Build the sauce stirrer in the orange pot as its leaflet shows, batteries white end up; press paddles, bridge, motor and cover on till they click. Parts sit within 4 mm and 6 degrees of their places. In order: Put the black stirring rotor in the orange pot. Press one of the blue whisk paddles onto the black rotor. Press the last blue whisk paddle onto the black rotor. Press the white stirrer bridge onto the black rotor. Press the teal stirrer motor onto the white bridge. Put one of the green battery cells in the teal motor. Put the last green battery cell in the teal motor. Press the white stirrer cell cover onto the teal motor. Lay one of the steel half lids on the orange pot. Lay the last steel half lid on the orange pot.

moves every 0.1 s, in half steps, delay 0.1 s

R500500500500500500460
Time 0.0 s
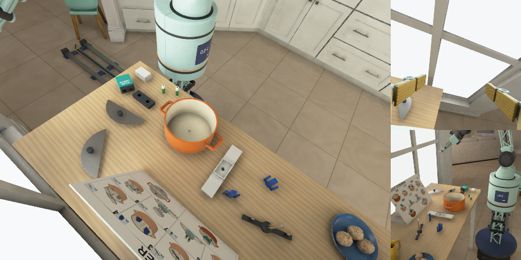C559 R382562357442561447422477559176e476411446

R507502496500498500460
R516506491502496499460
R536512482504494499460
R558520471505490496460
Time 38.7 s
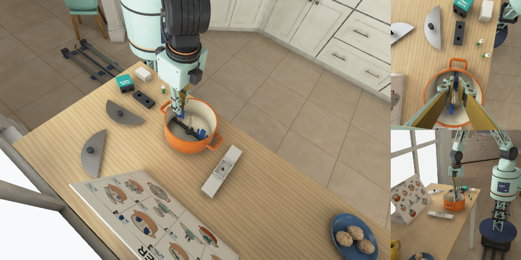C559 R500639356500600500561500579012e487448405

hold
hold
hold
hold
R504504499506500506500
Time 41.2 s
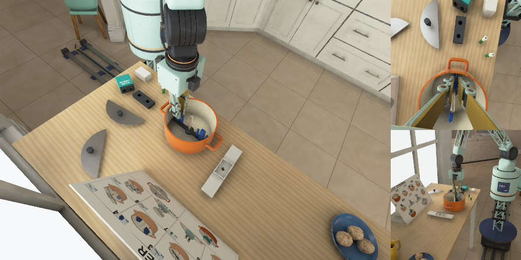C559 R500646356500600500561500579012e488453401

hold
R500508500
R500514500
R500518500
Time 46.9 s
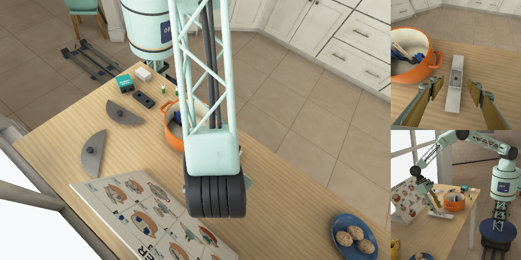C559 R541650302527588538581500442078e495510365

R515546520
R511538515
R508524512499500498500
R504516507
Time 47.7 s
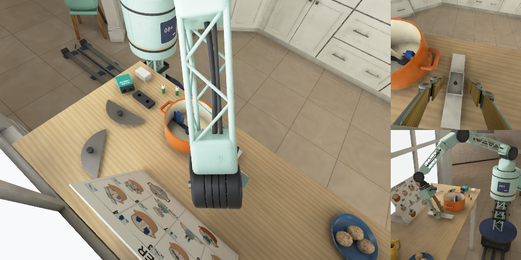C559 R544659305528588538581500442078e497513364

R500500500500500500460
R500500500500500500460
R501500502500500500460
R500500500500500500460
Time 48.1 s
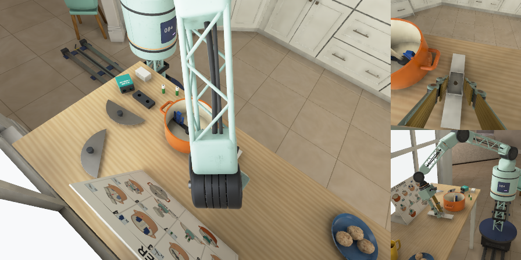C559 R544659305528588538581500442048e497513364

R500500500500500500490
R500500500500500500490
R500500500500500500490
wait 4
R500488500
R501472502500502500500
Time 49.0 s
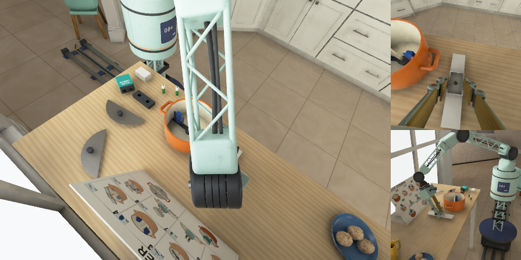C559 R544659305528588538581500442047e497513364

R497446505500512500500
R492428509500526500500
R487420513500542500500
R483426520502554499500
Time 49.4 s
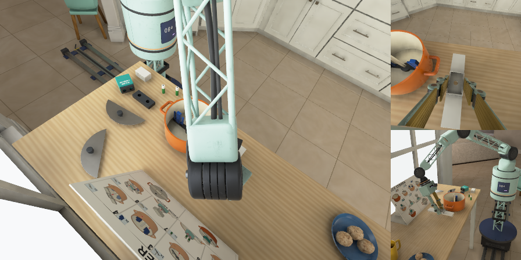C559 R543650306531588535575499434047e494503367

R479434526502560499500
R476438529502560499500
R473440534503558501500
R470446537503558501500
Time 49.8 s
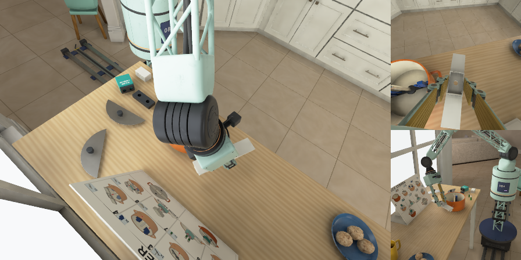C559 R539635311544588518541499409047e485479379

R469450542503558501500
R468454542503558501500
R464458545503558501500
R463464548503558501500
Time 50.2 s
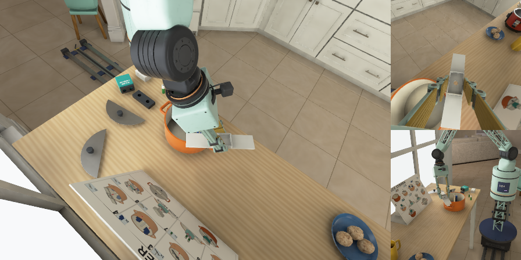C559 R533625320548587498497499400047e479458394

R461468553503558503500
R459474555503556503500
R452482564503546503500
R445488575503536503500
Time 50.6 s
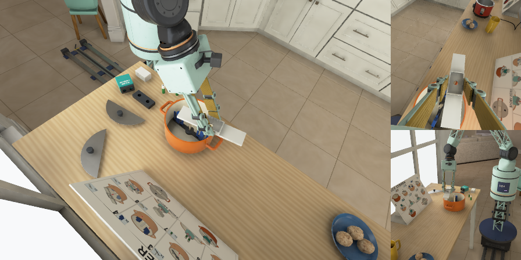C559 R524618330543587477455499411047e477443409

R448508572504520501500
R455530563504506501500
R473554540
R489564523503498501500
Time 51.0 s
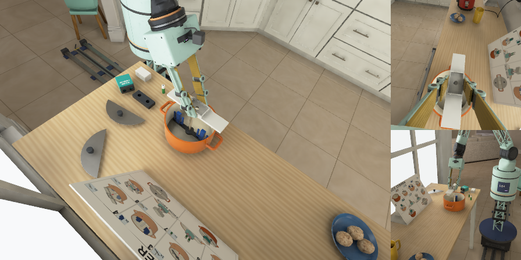C559 R513619345538588470439500421047e473437417

R496556508
R500536500
R501514502
R502506499
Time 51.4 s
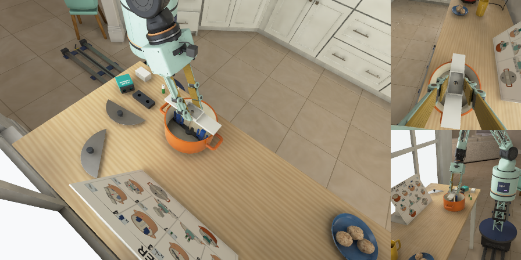C559 R511630348538588472440501420047e473443409

hold
hold
hold
R499506498
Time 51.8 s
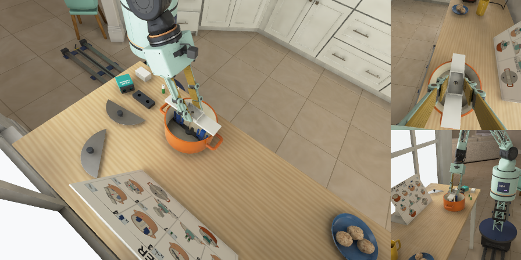C559 R511631348538588472440500420047e474444408

R499514498
R499518498
R500516500
R500514500
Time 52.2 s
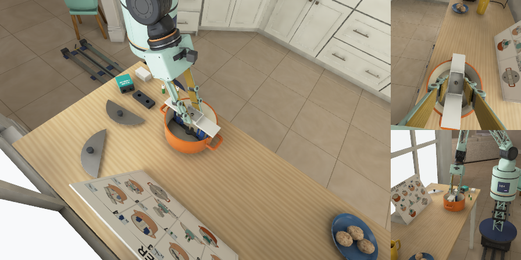C559 R511633347538588472440500420047e474446406

R500514500
R500514500
R500514500
R500512500
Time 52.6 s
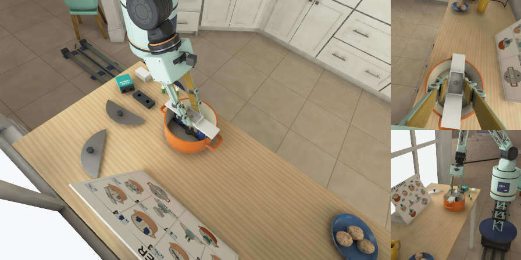C559 R511636347538588472440500420047e474448403

R500510500
hold
R500502500500502500500
hold
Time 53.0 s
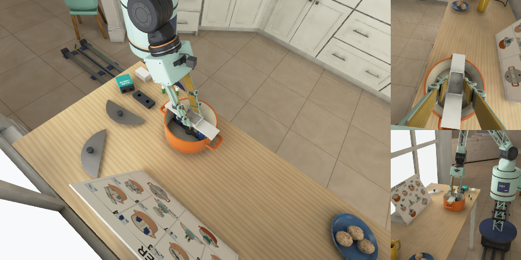C559 R511638347538588471440500420047e475449402

R500502500500500500500
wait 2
R500508500
R500514500
R500520500
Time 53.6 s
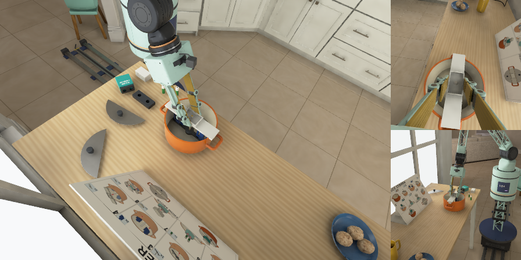C559 R511638347538588471440500420047e475450402

R500524500
R499524498
hold
hold
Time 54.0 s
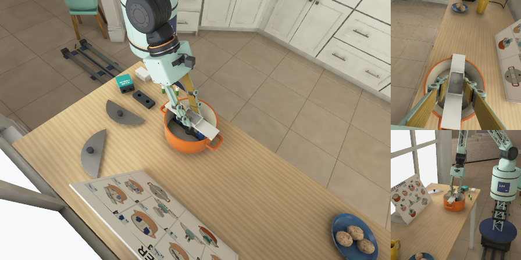C559 R511638347539587470440500420048e474450401

R500514500
R500506500
R500502500
R499498498
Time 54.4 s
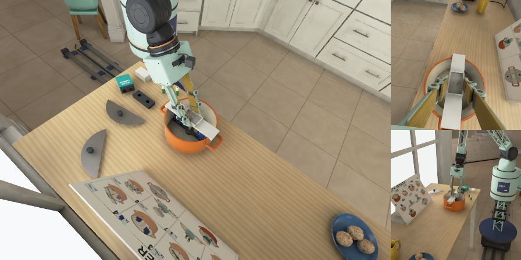C559 R511638347539587471440500420048e474450401

hold
R499498498501500502514
hold
hold
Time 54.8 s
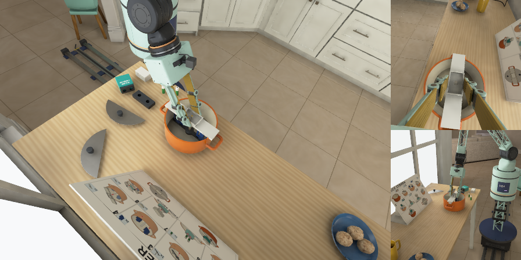C559 R511638347538588471439500420054e475450401

hold
hold
hold
R497488503
R494474506
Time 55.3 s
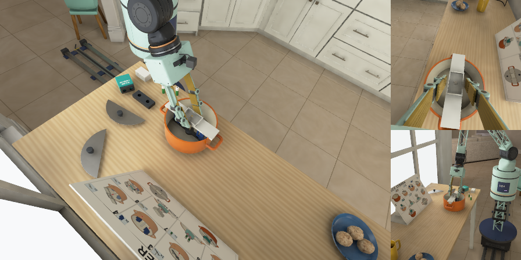C559 R511638347538588471440500420062e475449402

R489454510
R487444511
R490450508
R497466503
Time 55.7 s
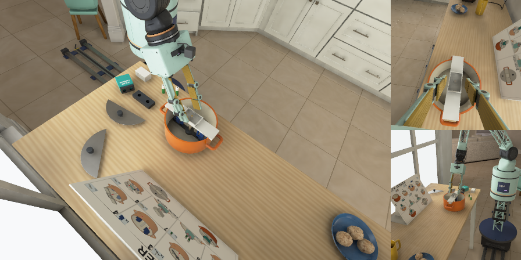C559 R509629349537588471439499420062e473443409

R502488499
hold
R500500500
hold
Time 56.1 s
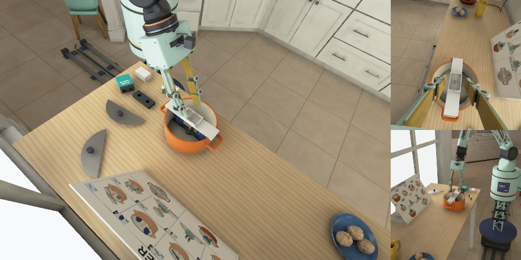C559 R509625349537588471439500420062e472439413

hold
B496500500
B488500500
B478500500
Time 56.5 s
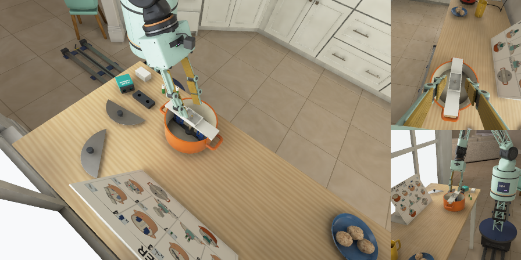C559 R508625349537588471440500420062e471439413

B468500500
B460500500
B452500500
B446500500
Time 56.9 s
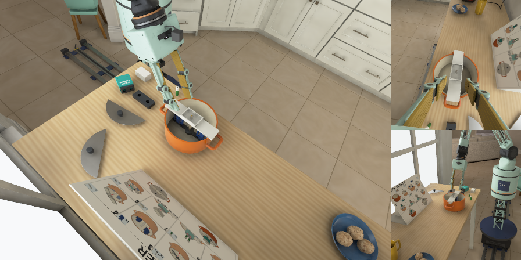C559 R499625357537588471440500420062e462439421

B441500500
B437499499
B434499499
B433500500
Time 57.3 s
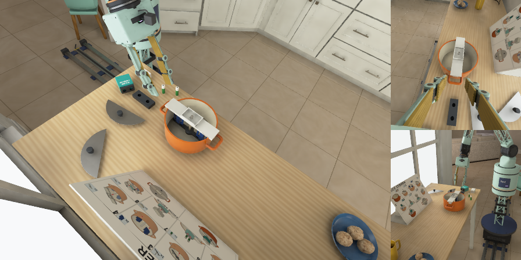C559 R479625371537588471439500420062e442439435

B434500500
B435500500
B437500499
B441499500
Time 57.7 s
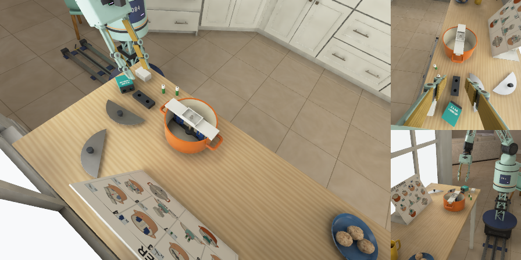C559 R456625388538588471439500420062e420439453

B447499500
B454500500
B461500500
B469500500
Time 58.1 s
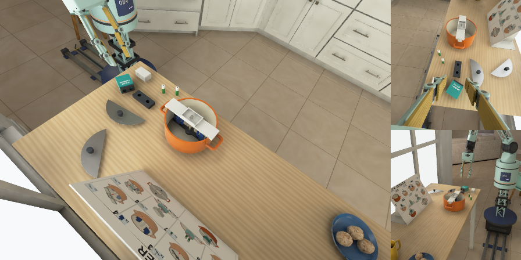C559 R438625402538588471439500420062e401439466

B478500500
B487500500
hold
hold
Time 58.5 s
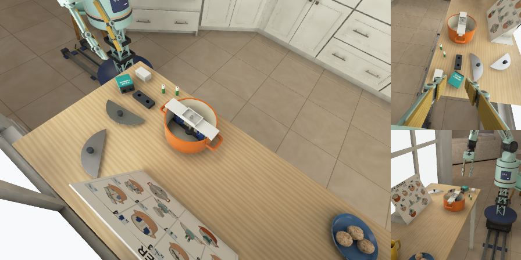C559 R430625409538588471439500420062e393439473

hold
hold
hold
R504504494500494500526
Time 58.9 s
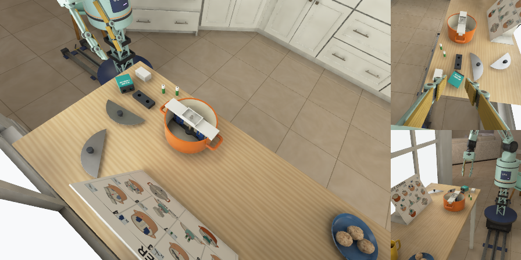C559 R430625408538588471439500420062e393439473

R509508489499486503500
R512510486497472503500
R512510486496458506500
R511510488496448506500
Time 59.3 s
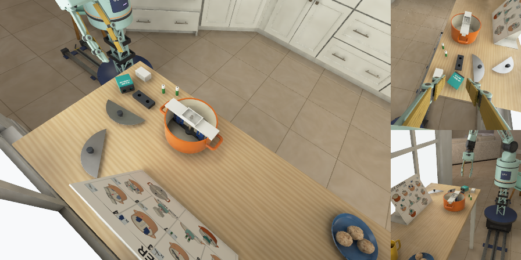C559 R431626407539588474448498414076e393441470

R511508488494444506500
R509508489494440506500
R509510489494438506500
R509510489494438506500
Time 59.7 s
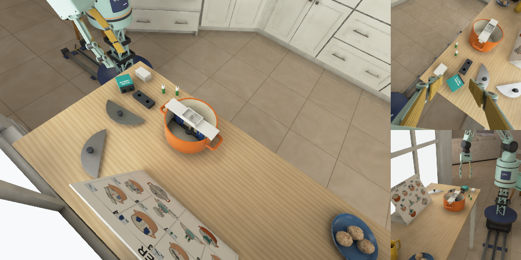C559 R434628404542590487487492401088e392445465

R509508489494438506500
R509510489494438508500
R509512489494440508500
R510510491494440508500
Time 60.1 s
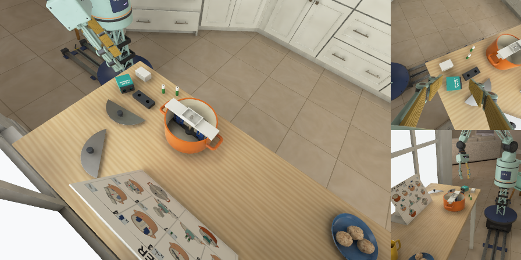C559 R436630401539592504539488409088e395452458

R510510491492438509500
R509514489492438509500
R510514491492438509500
R510514491492440509500
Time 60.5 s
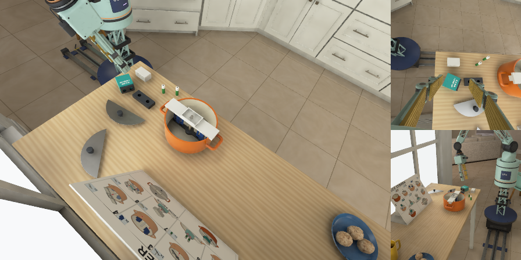C559 R438633399529594516576487436088e402458454

R508514491492440509500
R506516494494440508500
R504516494494438508500
R504516494492438509500
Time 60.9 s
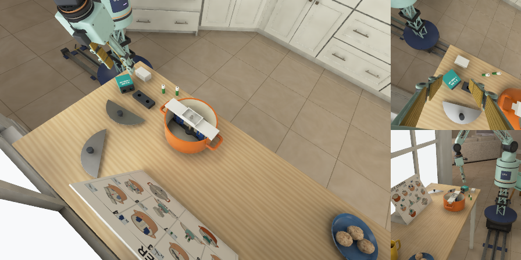C559 R439635398517596521595489472088e408462452

R504516499490438509500
R503518497492440509500
R502518499492442509500
R500520500492450509500
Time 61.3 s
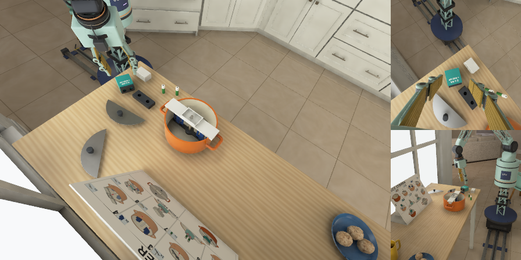C559 R439639397501598520597494523088e418465451

R499522504494460508500
R499520503496474506500
R499520503497488503500
R499514503
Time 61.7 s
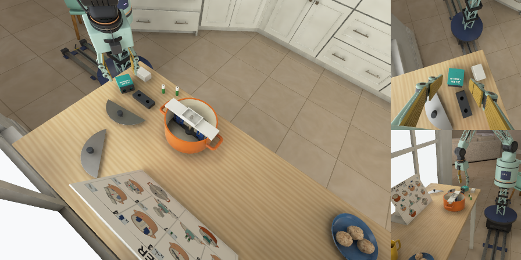C559 R439643397493598516588499547088e422467452

hold
R500502500500500500500
hold
hold
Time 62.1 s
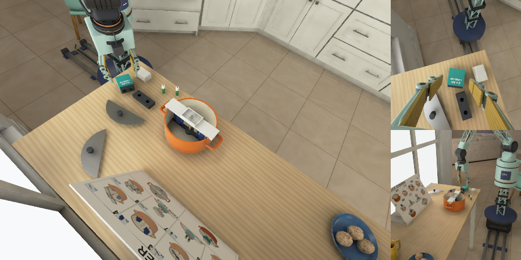C559 R439645397492598515588500548088e423467451

R499510503
R499522504
R498540507
R497552509
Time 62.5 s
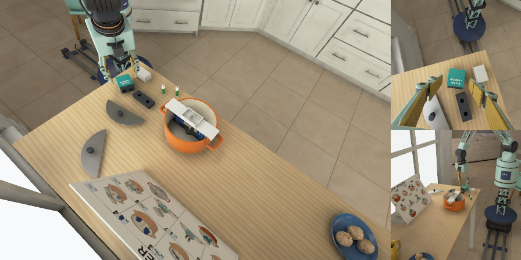C559 R439647398492598516588500548088e423469450

R497552509
R498544507
R499528504
R499518503
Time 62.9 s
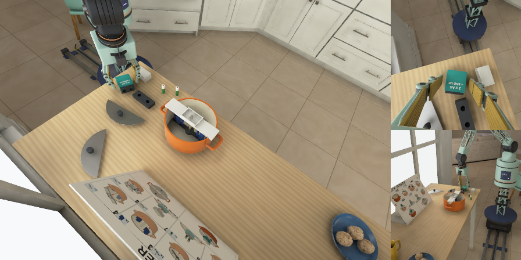C559 R439658400492598516588500548088e425475446

hold
hold
R500500500500500500460
R498500501500500500460
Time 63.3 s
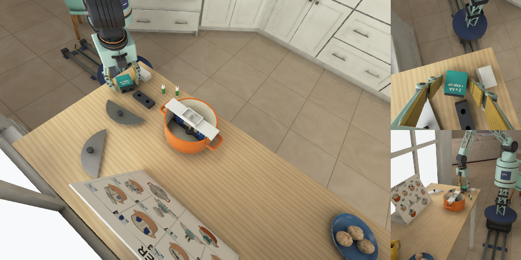C559 R438660400492598516588500548088e425476445

R500500500500500500460
hold
R500500500500500500460
R500500500500500500460
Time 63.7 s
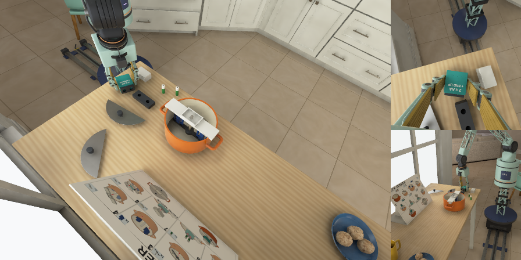C559 R438660400492598516588500548062e425476445

R500500500500498500490
R500500500500498500490
R500500500500500500490
hold
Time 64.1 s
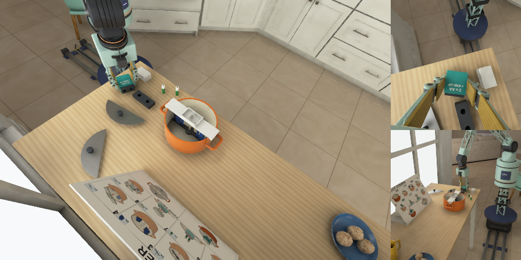C559 R438660400492598516587500549061e425476445

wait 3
R500488500
R502472499
R511444494494504500500
R520424485488508502500
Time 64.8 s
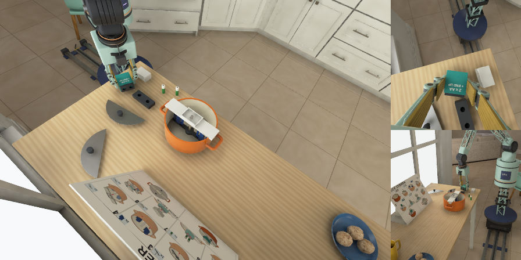C559 R439656400492599515588500548061e425474446

R536416475476514504500
R550424467466518505500
R553442464461520504500
R549458469465518503500
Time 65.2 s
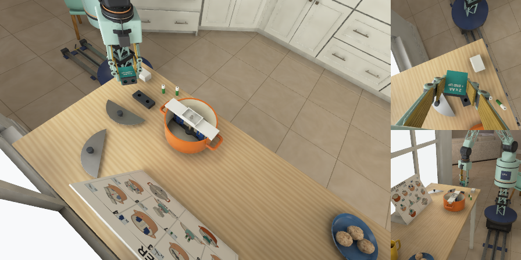C559 R447640394491600497592510537061e427461458

R543468471470516504500
R540470474472514503500
R538474475472514503500
R536478475473514502500
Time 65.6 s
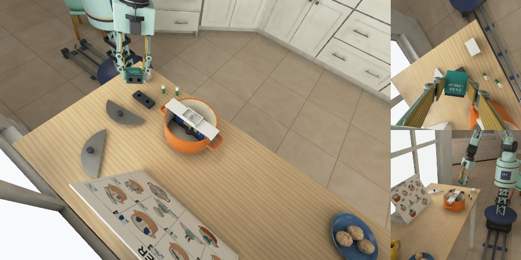C559 R456633388488596477596518523061e434455467

R538480475473512502500
R538480475473512502500
R539480472472514503500
R543478471470516504500
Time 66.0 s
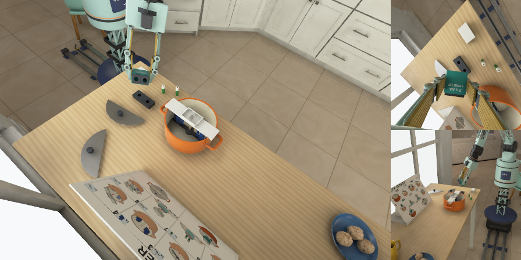C559 R463629383484591461597521510061e441454472

R548478467466518505500
R553476464462518506500
R560476459458520506500
R572472451451524505500
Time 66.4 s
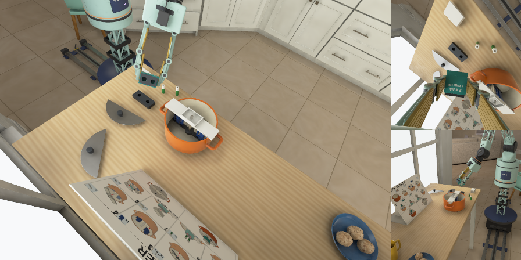C559 R474624376476579444597524491061e452458476

R582472443443528506500
R586474442441528507500
R587476444439528507500
R580482448444524508500
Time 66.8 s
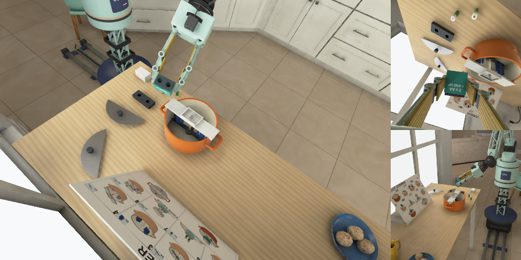C559 R492617363458552426590517460061e478479476

R573488453448522509500
R567496455452518507500
R568506457458514507500
R561522461466510507500
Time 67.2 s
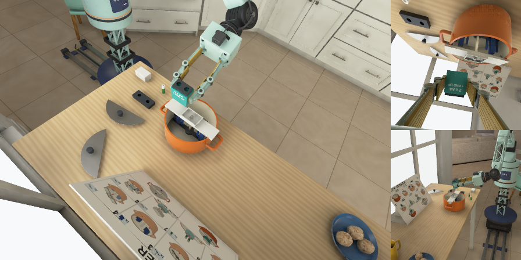C559 R507616354443528423581505442061e494507473

R545542470477504506500
R525552481484498503500
R508542491
R500526500
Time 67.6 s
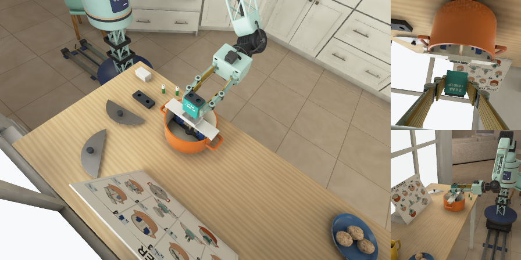C559 R514623350440518422579500438061e500525470

R498514501
hold
hold
hold
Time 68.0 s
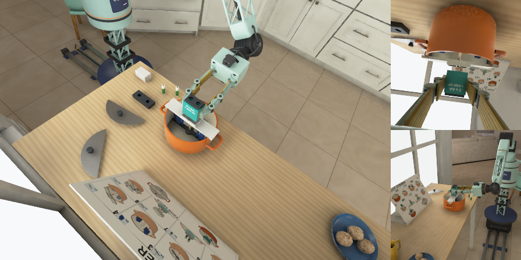C559 R514626350441517421580500440061e501527470

hold
R498506501497500505500
R500510500497500509500
R503512501496500512500
